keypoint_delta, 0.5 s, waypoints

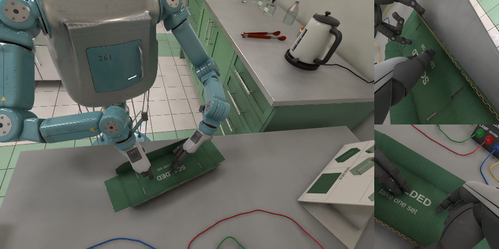R -54 662 386, 12 94 33, 50 23 -84, 48, tips 19 4 124, 15 90 126, 6 44 74. L 125 687 451, 25 97 -5, 79 -17 59, 28, tips 56 -104 75, 26 -141 99, 10 -151 104. Base. Camera 695, 10 74 67, 99 -14 0

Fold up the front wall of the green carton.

R494512482502488515496496524t499500500i500500500m500500500 L496517501503497506525498525t500500501i501498497m507521516 B500500500
